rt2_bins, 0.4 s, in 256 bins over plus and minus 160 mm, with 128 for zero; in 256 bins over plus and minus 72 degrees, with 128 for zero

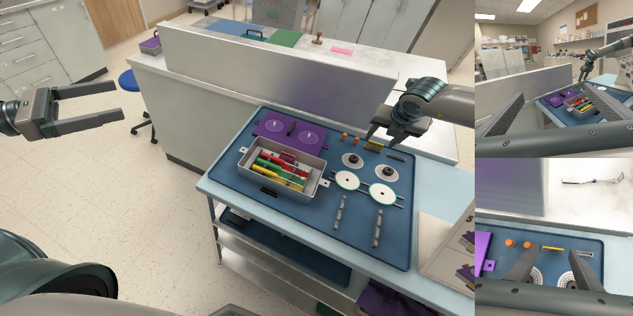R 796 -257 73, 43 -8 -90, -19 -98 0, 63. L 448 437 306, 72 -69 -7, -69 -72 4, 128. Base. Camera 128 27 601, 62 21 -76, 32 -95 0

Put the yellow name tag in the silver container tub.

0 131 127 119 128 127 129 135 128 128 128 128 128 128 0 128 128 128
